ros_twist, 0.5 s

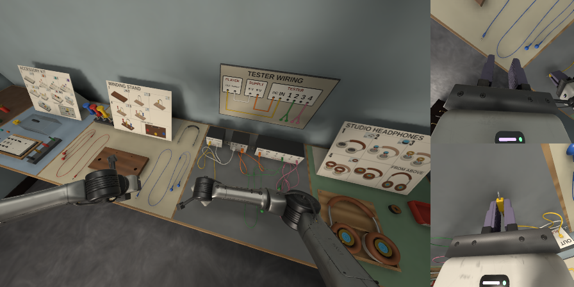R 425 61 48, 15 12 -98, 72 66 19, 11. L 423 322 179, 30 7 -95, 26 -97 1, 30. Base. Head 0 54. Camera 233 0 735, 58 0 -81, 0 -100 0

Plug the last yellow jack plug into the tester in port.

right_twist: {linear: {x: 0.106, y: 0.008, z: 0.019}, angular: {x: 0.39, y: 0.02, z: -1.39}}
right_gripper: {position: 0.000}
left_twist: {linear: {x: 0.000, y: 0.000, z: 0.000}, angular: {x: 0.00, y: 0.00, z: 0.00}}
left_gripper: {position: 0.030}
cmd_vel: {linear: {x: 0.000, y: 0.000}, angular: {z: 0.000}}
head: {pan: 0.00, tilt: 0.00}
